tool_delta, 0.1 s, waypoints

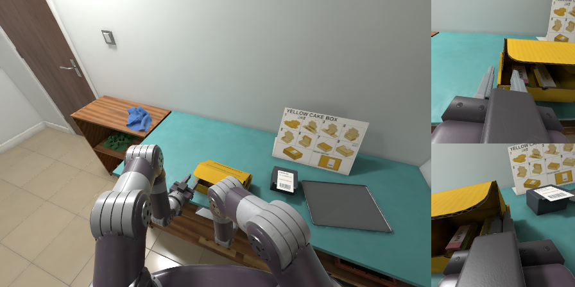R 125 725 452, 41 7 91, 91 1 -41, 6. L -104 705 496, 41 22 89, 89 12 -44, 37. Base. Camera 1632, 0 69 72, 100 0 0

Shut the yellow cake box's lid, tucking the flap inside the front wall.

R500500500500499500494 L578534459487476575512 B500500500
